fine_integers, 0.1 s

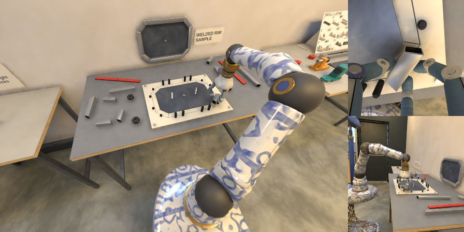R 499 -236 48, 2 4 -100, -66 -75 -4, 26, tips 0 -26 147, 15 11 144, -15 11 144. Base. Camera 15 133 562, 62 -15 -77, -24 -97 0
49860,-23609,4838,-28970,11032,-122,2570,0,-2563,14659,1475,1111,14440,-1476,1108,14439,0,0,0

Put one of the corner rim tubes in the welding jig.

49792,-23491,4314,-28977,11022,-123,1077,0,-1770,14311,1154,649,14248,-1159,650,14249,0,-1,0
